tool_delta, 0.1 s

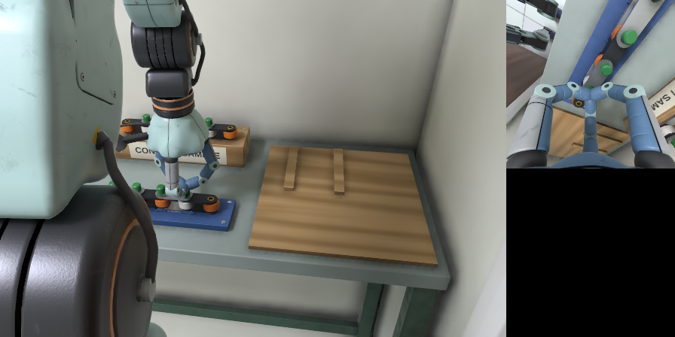R -119 426 556, 0 100 1, 15 -1 99, 0, tips 0 -7 130, 5 3 131, -7 4 130. Base. Camera 1326, -1 57 82, 100 1 0

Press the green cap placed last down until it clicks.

R499499517501500500508t500515492i481489485m520489486 B500500500
